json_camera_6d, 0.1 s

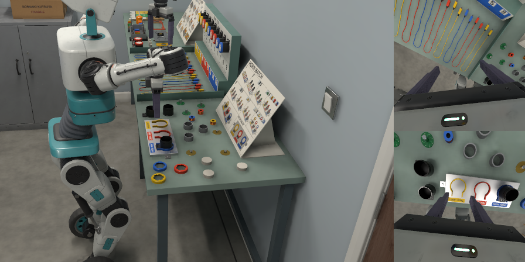R -178 -87 1827, -4 87 49, 16 49 -85, 66. L -184 -469 2108, -5 87 50, 75 36 -55, 128. Base. Camera 937, 5 -86 -50
{"right": {"position": [-0.178, -0.087, 1.827], "rotation": [0.985, -0.044, 0.164, 0.165, 0.493, -0.855], "gripper": 0.066}, "left": {"position": [-0.184, -0.469, 2.108], "rotation": [0.660, -0.347, 0.666, 0.750, 0.362, -0.554], "gripper": 0.128}, "base": [0.000, 0.000, 0.000]}

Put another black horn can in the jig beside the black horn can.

{"right": {"position": [-0.194, -0.114, 1.873], "rotation": [0.984, -0.049, 0.171, 0.173, 0.503, -0.847], "gripper": 0.066}, "left": {"position": [-0.185, -0.468, 2.108], "rotation": [0.660, -0.346, 0.667, 0.750, 0.361, -0.555], "gripper": 0.128}, "base": [0.000, 0.000, 0.000]}
